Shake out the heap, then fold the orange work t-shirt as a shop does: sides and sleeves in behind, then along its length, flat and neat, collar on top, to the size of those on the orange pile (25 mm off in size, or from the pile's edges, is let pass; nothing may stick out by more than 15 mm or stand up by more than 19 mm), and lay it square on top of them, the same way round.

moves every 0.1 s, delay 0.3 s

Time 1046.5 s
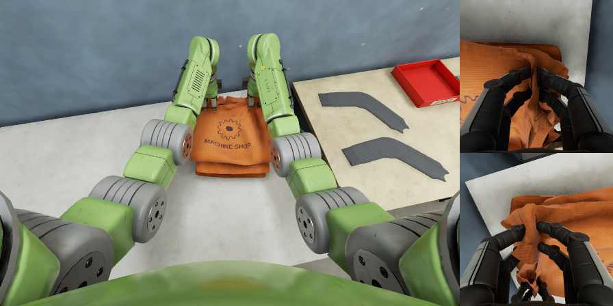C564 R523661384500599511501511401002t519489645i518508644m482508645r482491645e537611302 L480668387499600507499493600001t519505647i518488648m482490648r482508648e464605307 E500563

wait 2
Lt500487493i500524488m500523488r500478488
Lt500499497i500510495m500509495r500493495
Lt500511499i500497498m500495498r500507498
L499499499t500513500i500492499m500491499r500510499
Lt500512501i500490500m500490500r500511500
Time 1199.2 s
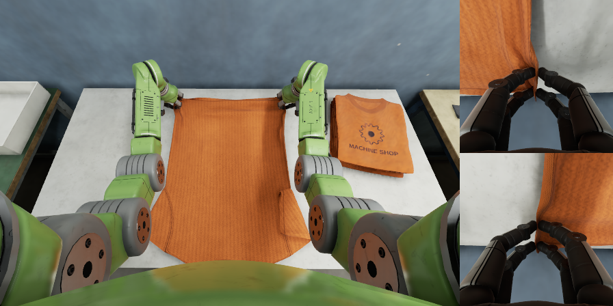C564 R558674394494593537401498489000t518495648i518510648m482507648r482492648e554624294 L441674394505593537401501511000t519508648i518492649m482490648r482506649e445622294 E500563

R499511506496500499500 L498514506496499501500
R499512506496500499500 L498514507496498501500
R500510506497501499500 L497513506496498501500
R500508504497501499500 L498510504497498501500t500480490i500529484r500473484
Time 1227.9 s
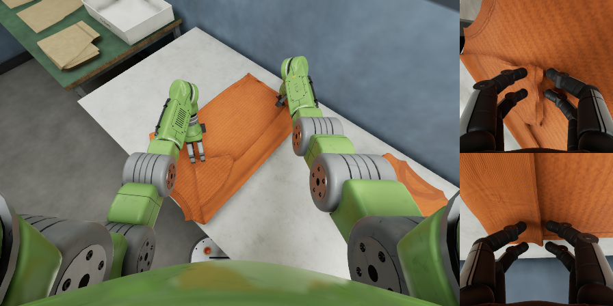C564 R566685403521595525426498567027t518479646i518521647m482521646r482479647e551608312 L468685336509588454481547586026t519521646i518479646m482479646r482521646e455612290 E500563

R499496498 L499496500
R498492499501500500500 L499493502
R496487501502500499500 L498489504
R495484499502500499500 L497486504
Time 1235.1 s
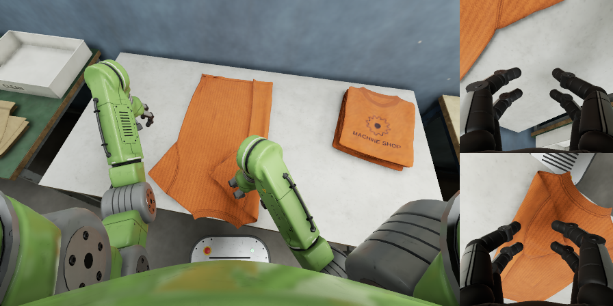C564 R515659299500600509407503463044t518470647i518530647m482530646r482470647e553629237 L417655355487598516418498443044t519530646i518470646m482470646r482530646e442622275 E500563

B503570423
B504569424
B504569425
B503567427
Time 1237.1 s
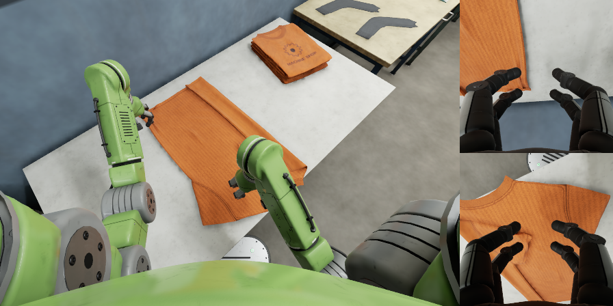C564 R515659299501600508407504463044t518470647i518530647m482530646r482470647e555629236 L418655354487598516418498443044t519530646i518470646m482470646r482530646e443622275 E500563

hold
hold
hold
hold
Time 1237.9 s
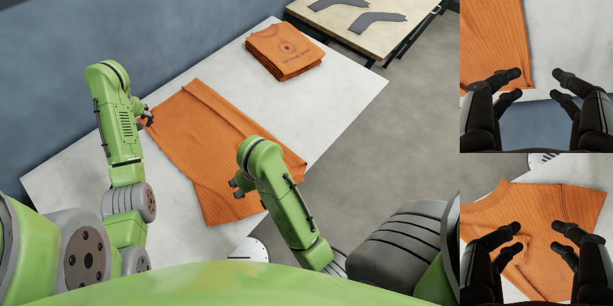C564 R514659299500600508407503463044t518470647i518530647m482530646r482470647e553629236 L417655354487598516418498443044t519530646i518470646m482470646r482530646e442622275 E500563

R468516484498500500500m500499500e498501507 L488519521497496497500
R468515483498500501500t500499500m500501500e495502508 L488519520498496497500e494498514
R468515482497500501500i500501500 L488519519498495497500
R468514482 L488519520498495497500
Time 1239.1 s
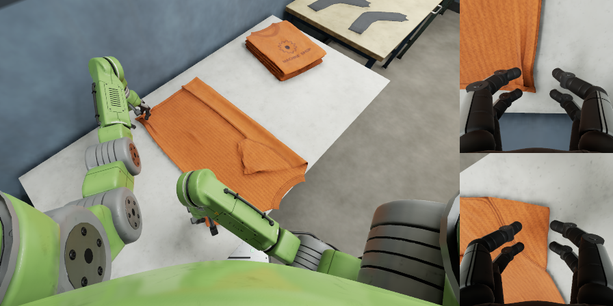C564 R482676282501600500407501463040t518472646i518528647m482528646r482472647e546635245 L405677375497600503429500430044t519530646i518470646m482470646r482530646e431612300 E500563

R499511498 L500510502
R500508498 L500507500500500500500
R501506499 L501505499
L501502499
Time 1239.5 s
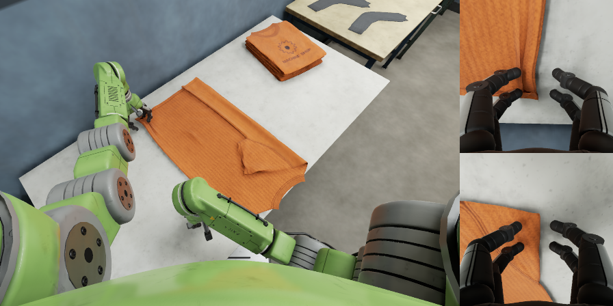C564 R478684280501600500407501463040t518472646i518528647m482528646r482472647e545636245 L404686378500600500429500430044t519530646i518470646m482470646r482530646e428608306 E500563

hold
Li500500501m500499501
hold
hold
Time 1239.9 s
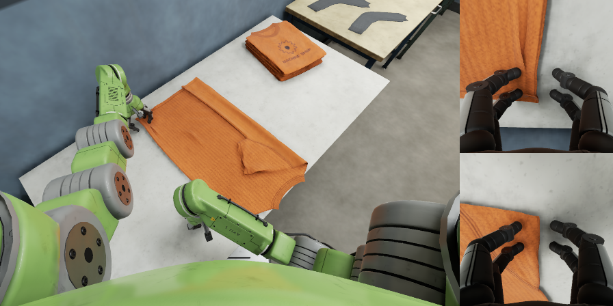C564 R478687280501600500407501463040t518472646i518528647m482528646r482472647e545637245 L404688379500600500429500430044t519530646i518470646m482470646r482530646e428607308 E500563

Lm500499501
hold
Li500499500
Rt500504500i500496500m500497500r500504500 Lt500497500i500504500m500503501r500496500
Rt500505500i500495500m500496500r500505500 Lt500495500i500505500m500504500r500495500
R502500500t500505500i500495500m500496500r500505500 L502501499i500505500m500505500
Rt500505500i500495500m500496500r500505500 L502501499t500496500i500505500m500505500r500496500
R502500500t500505500i500495500m500496500r500505500 L502501499t500496500i500505500m500504500r500496500
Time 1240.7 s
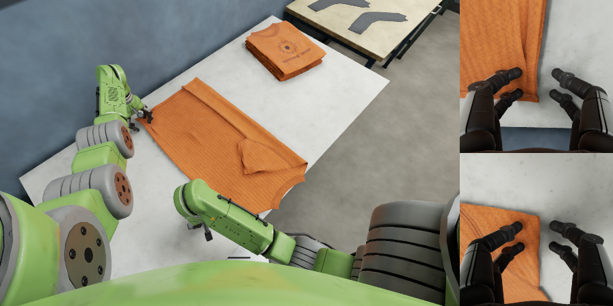C564 R478687280500600500407501463036t518474646i518526647m482527646r482474647e545637245 L404688379500600501429501430040t519528646i518472647m482472647r482528646e428607308 E500563

R502500500t500505500i500495500m500496500r500505500 L502501499t500496500i500505500m500504500r500496500
Rt500505500i500495500m500496500r500505500 L502501499t500496500i500505499m500504500r500496500
R502499500t500505500i500494500m500496500r500505500 L502501499t500496500i500505499m500504500r500496500
R502499500t500505500i500494500m500496500r500505500 L502500499t500496500i500505500m500504500r500496500
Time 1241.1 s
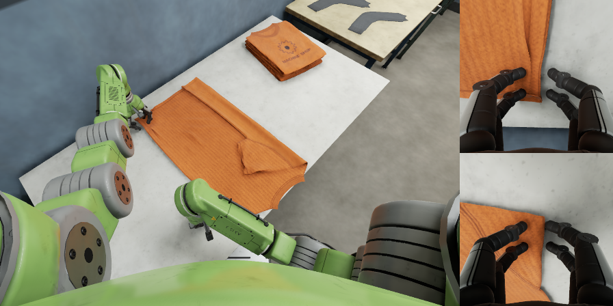C564 R479687281500600500407501463023t518481646i518520647m482522646r482479647e546637245 L404688380500600501429501430029t519523646i518478647m482477646r482523646e428607308 E500563

R502500500t500505500i500494500m500496500r500505500 L503500499t500496500r500496500
R502500500t500505500i500494500m500496500r500505500 Lt500496500i500504500m500503501r500496500
Rt500505500i500494500m500496501r500505500 L502500499t500496500i500505500m500503501r500496500
R502500499t500505500i500494500m500496501r500506500 L502500499t500496500i500505500m500503501r500496500
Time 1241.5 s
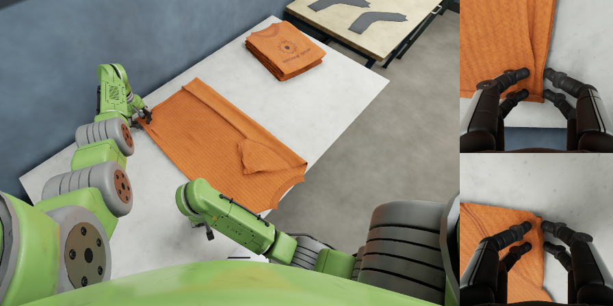C564 R479687281500600500407500463011t518487647i518514647m482517646r482485647e546637245 L404688380500600500429500430019t519518646i518483646m482481646r482519646e428606309 E500563

R503500500t500505500i500493499m500495500r500506500 L503501499t500496500i500505500m500504500r500496500
Rt500506500i500492499m500493500r500506500 Lt500496500i500505500m500505500r500495500
Rt500507499i500491498m500493499r500506499 Lt500496500i500505500r500495500
Rt500502498i500496498m500493499r500507499 Lt500496500i500506499m500504500r500495500
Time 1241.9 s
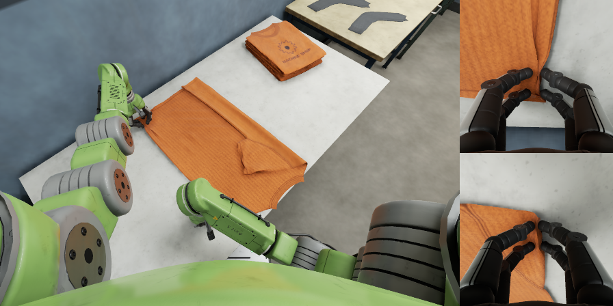C564 R480687281500600500407501463002t518491647i518510648m482513647r482490647e546637245 L405688381500600500429500430009t519513646i518487647m482485646r482514646e428606309 E500563

Rt500502498m500492499r500508499 Lt500495500i500506499m500504500r500495500
Rm500494498r500503498 L501501498t500495500i500506500r500495500
Rt500510497i500486495m500489495r500511495 Lt500494499i500504499m500505500r500494499
R501498500t500515494i500478490m500481490r500519490 L502499498500500501500t500498499i500502499m500505500r500493499
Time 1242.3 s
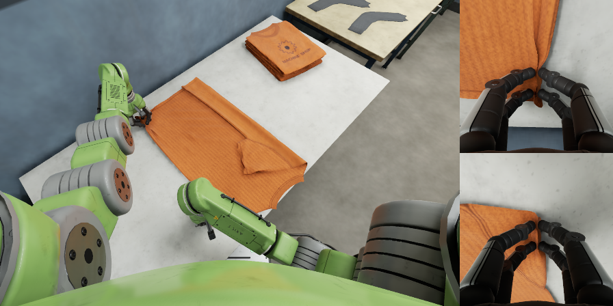C564 R480687281500600500407500463002t518492648i518509649m482510648r482493648e546637245 L405688381500600500429501430002t519509647i518491647m482489646r482510647e428606309 E500563

R504490502501498500500t500520490i500471484m500474485r500527484 L503494499502500502500m500506500r500493499
R506482504503497500500 L505487500504500504500m500507499r500492499
R507478504503496500500i500471484 L505483501504500505500m500508499r500497498
R507477504503496500500 L505481501505500505500t500496499i500506498m500507497r500492497
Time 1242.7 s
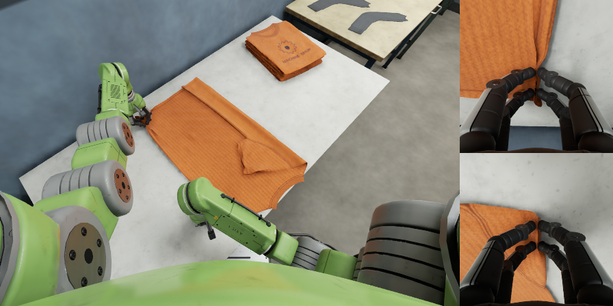C564 R480686282501600500407501463000t518493648i518509649m482509648r482493648e547637245 L405687381499600501429500430002t519508648i518490648m482490648r482508648e429606309 E500563

R507477504503496500500 L505481502505500504500t500490495i500515493m500516492r500483491
R506480504503497500500 L505484501504500504500t500484492i500523488m500523487r500474486
R504489502502498500500 Lt500482490i500526485m500527484r500471483
L501497499i500526486m500527485
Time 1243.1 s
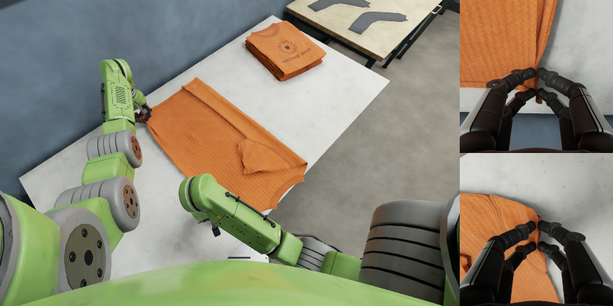C564 R483677284500600505409502458000t518493648i518509649m482509648r482493648e548635244 L407681382493599508429500430001t519508647i518491648m482492648r482508649e432612304 E500563

hold
R500500499500500499500
hold
L501499499
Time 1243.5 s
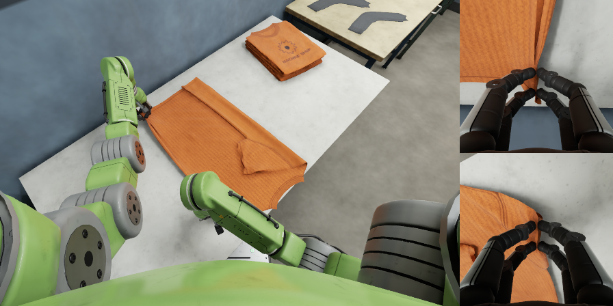C564 R484673285500600507411503455000t518493648i518509649m482509648r482493648e548633244 L407678382490599510429500430000t519507647i518491647m482492648r482507648e434613302 E500563

hold
R502499500 L502499500
R508494506502496500500 L506498504502500501500
R516487513504493500500 L510497509503500503500
R520484517505491499500 L514496511503500504500
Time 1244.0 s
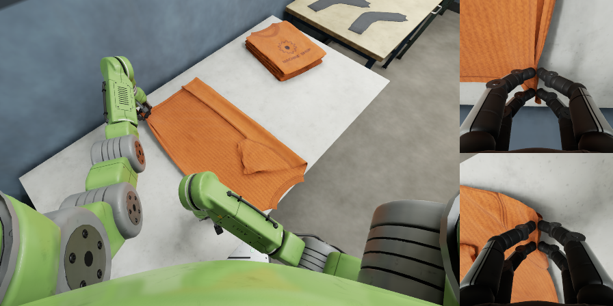C564 R484673285501600507411504455000t518493648i518509649m482509648r482493648e548633244 L407678382490599510429500430000t519507647i518491647m482492648r482507648e434613302 E500563

R521485518505490499500 L514495512504500504500
R521487518503489498500 L514496512504500503500
R521489518502489498500 L512498511503500502500
R520491518501489498500 L512498510503500501500
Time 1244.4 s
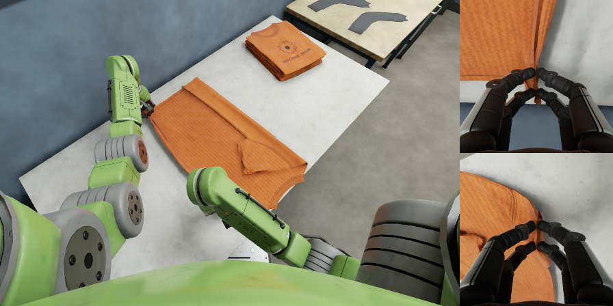C564 R489669290500599511415506448000t518493648i518509649m482509648r482493648e550632242 L411677386487598513429500430000t519507647i518491647m482492648r482507648e436613302 E500563

R520493518500488498500 L511498510503500502500
R521495519500488498500 L512499510503500502500
R522498521500488498500 L512501510503501502500
R525504524496487500500 L512503511503501502500
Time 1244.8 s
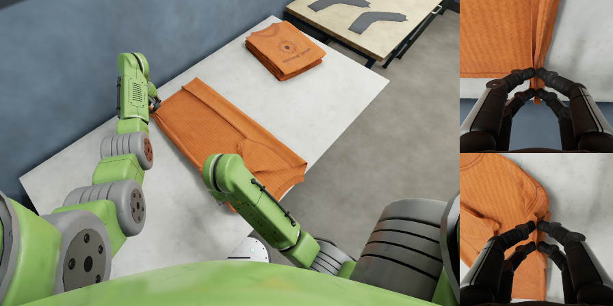C564 R497664298500599514424509436000t519493648i518509649m482509648r482493648e552629241 L416676391484597517429501430000t519507647i518491647m482492648r482507648e439613304 E500563

R527509526491486501500 L512504512504500502500
R527514528489486502500 L513507511504500501500
R526517528488486502500r500526485 L511508510504500501500
R524520525489488503500 L510507509503500501500
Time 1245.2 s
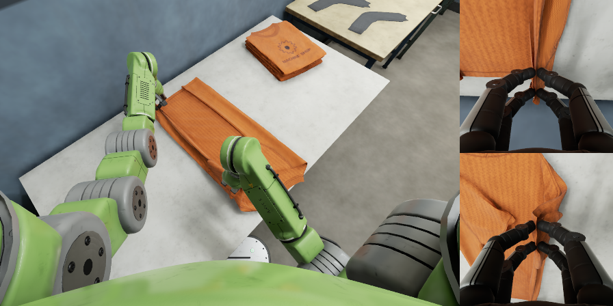C564 R507664307499599511437508423000t519493648i518509649m482509648r482493648e550627241 L420677396481596521428501430000t519507647i518491647m482492648r482507648e442612306 E500563

R522521522489490504500 L509506507503500502500
R520522519489492504500 L507506506
R518522517490493503500 L506506505502500501500
R512515510494495502500
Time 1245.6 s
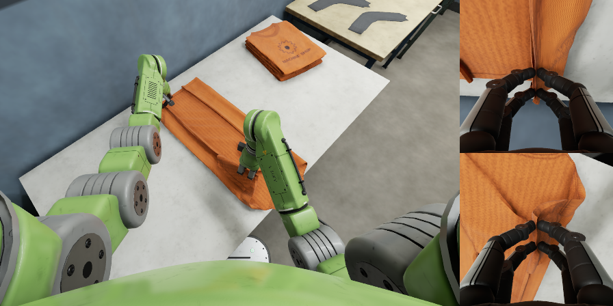C564 R517671318494600493453491412000t519493648i518509649m482509648r482493648e546625251 L425680401480595525428503430000t519507647i518491647m482492648r482507648e444611308 E500563

L502501500
hold
hold
hold
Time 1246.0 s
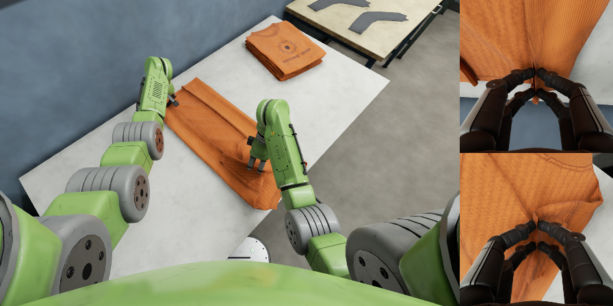C564 R524680324491597477463476410000t519493647i518509649m482509648r482493648e545624262 L427683403478594528429504430000t519507647i518491647m482492648r482507648e446609309 E500563

hold
hold
hold
hold
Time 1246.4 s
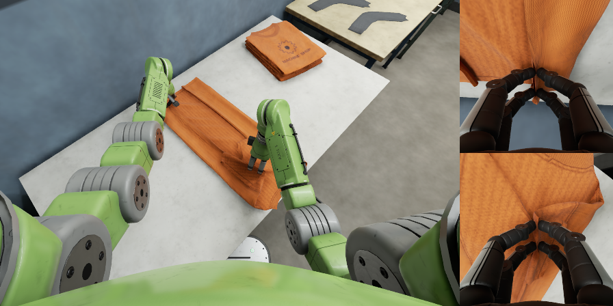C564 R524680324491597478463476410000t519493647i518509649m482509648r482493648e545624263 L427683403478593528428504430000t519507647i518491647m482492648r482507648e446609310 E500563

L500498498
hold
hold
hold
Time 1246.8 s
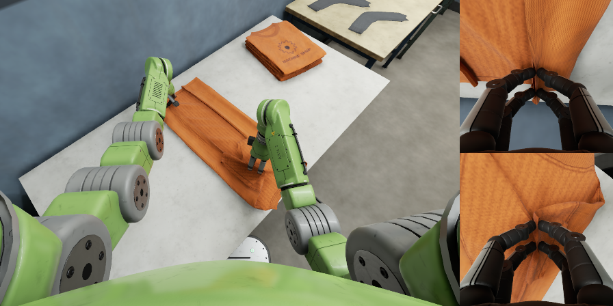C564 R524680324491597478463476410000t519493647i518509649m482509648r482493648e545624262 L427683403478594528428504430000t519507647i518491647m482492648r482507648e446609310 E500563

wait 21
R502502502497500501500 L502500501501500501500
R505504505495500502500 L504501503501500502500
R506505506494500503500 L506501504501500502500
R506504506494500503500 L506500505501500502500
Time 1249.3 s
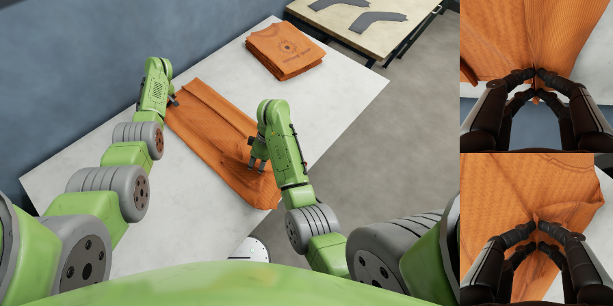C564 R524680324491597478463476410000t519493647i518509649m482509648r482493648e545624262 L427683403478593528428504430000t519507647i518491647m482492648r482507648e446609310 E500563

R506504506494500502500 L506501503
R506504505495500502500 L505500503501500501500
L503500501501500501500e502489507
Le501491505
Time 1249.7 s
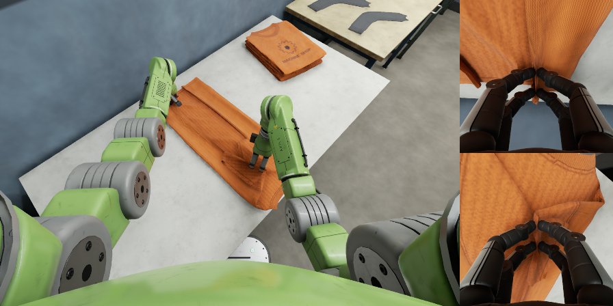C564 R526682327488595470464468413000t519493647i518509649m482509648r482493648e545622269 L429684405476593529428503430000t519507647i518491647m482492648r482507648e447607312 E500563

hold
hold
hold
hold
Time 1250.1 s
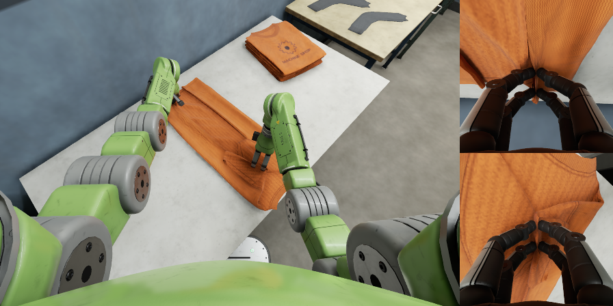C564 R527684328486593466465463414000t519493647i518509649m482509648r482493648e545622272 L430685407474592530428503430000t519507647i518491647m482492648r482507648e448605313 E500563

hold
L499499498
hold
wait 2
Rt499516492i500474486m500478488r500523488
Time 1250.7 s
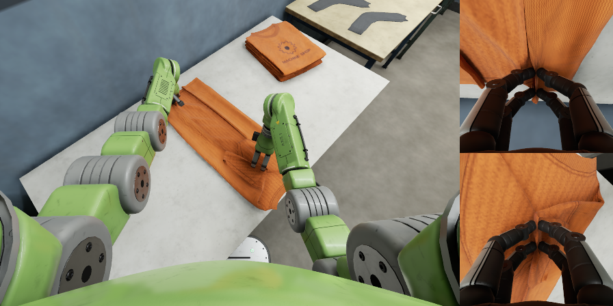C564 R527684328486593466464463414000t519493647i518509649m482509648r482493648e545622272 L430685407474592530428503430000t519507647i518491647m482492648r482507648e448605314 E500563

R501499499t499503496i500489493m500492494r500508494
Rt500489499i500507497m500508498r500490498
Rt500484499i500514498m500513499r500484499
Rt500485501i500517500m500515501r500483501
Rt500492500i500510501m500509501r500490501
Rt500498500m500503500r500497500
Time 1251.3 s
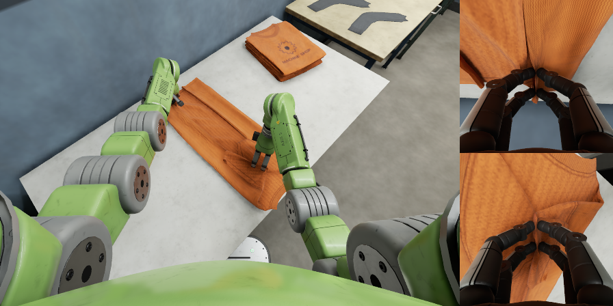C564 R528683328486593466465463414003t519490646i518509646m482510646r482492646e545622272 L430685407474592530428503430000t519507647i518491647m482492648r482507648e448605314 E500563

Rt500501500
hold
Ri500499500
R500499498
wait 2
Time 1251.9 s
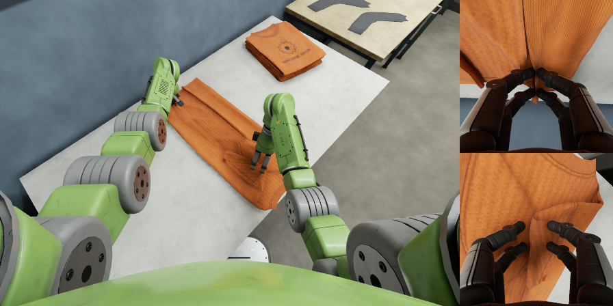C564 R528683328486593466465463414030t519477647i518524647m482523646r482477646e545622272 L430685407474592530428503430000t519507647i518491647m482492648r482507648e448605314 E500563

R501499498
hold
hold
R500498499
R501496499
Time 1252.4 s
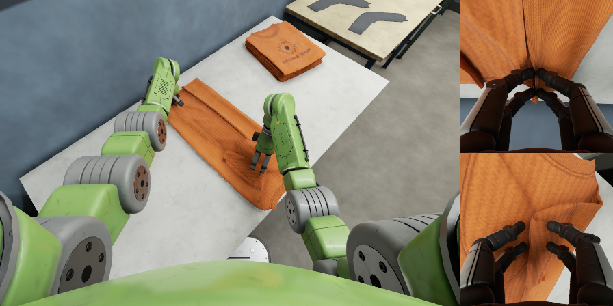C564 R528683328486593466465463414029t519477647i518523647m482523646r482477646e545622272 L430685407474592530428503430000t519507647i518491647m482492648r482507648e448605314 E500563

R501493498
R501489498502502498500
R501486498504503497500
R500485497504504497500
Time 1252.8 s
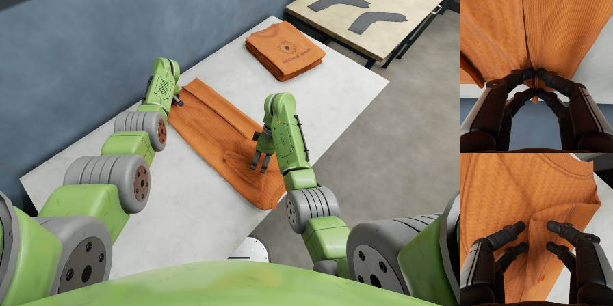C564 R528682327486593466464463414029t519477647i518523647m482523646r482477646e545621272 L430685407474592530428503430000t519507647i518491647m482492648r482507648e448605314 E500563

R498486495505505497500t500495500i500505500m500505500r500495500
R495488493507508495500
R493490490508510494500
R491492488509510494500
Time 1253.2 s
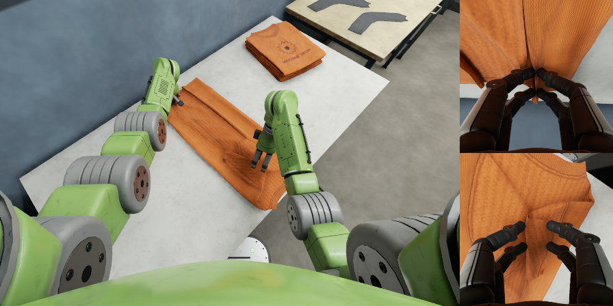C564 R528677327488595471459469414030t519477647i518523647m482523646r482477646e545620269 L430685407474592530428503430000t519507647i518491647m482492648r482507648e448605314 E500563

R490493487509510495500
R490493486509511495500
R490493486509511495500
R490493487509510495500
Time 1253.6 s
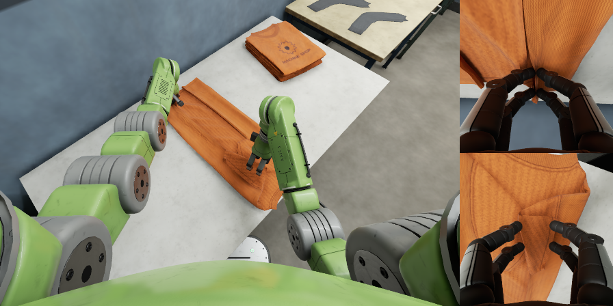C564 R525673323493599485446483418039t519472647i518527647m482528646r482472646e545623260 L430685407474592530428503430000t519507647i518491647m482492648r482507648e448605314 E500563

R492495490507508496500
R496497494
R499499498
R500500500500500500500
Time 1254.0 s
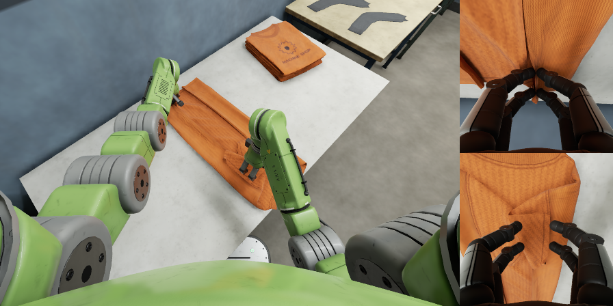C564 R521670319499600499433498426039t519472647i518528647m482528646r482472646e546627250 L430685407474592530428503430000t519507647i518491647m482492648r482507648e448605314 E500563

hold
hold
hold
R498508498t500502500i500498500m500498500r500502500
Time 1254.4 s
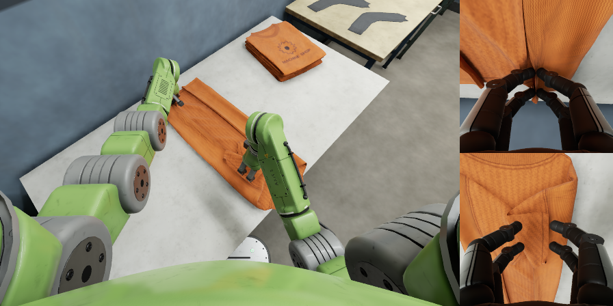C564 R520670318500600500431500427039t519472647i518528647m482528646r482472646e547627248 L430685407474592530428503430000t519507647i518491647m482492648r482507648e448605314 E500563

R495516497500501500500t500506498i500491498m500492498r500508498
R493520497t500502500i500498500m500498500r500502500
R493519498
R494519498500501500500t500498501i500503501r500497501
R494518498
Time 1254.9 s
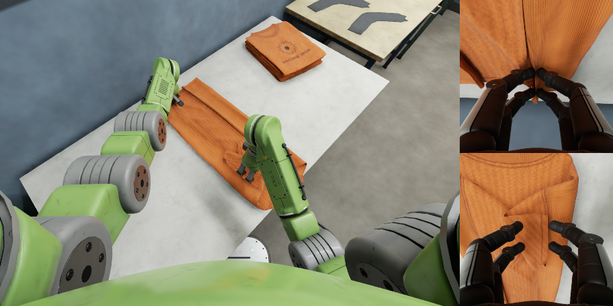C564 R519674318500600500431500428034t519475646i518525646m482525646r482475646e547629248 L430685407474592530428503430000t519507647i518491647m482492648r482507648e448605314 E500563

R496515498i500501500
R498510498
R499508498
R500507498
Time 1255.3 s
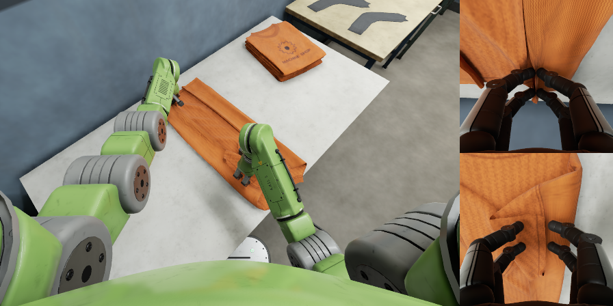C564 R517682317501600500430500429034t519474647i518525647m482525646r482474646e547632247 L430685407474592530428503430000t519507647i518491647m482492648r482507648e448605314 E500563

R500504498
R500501499
hold
Rt500503500i500497500m500498500r500502500
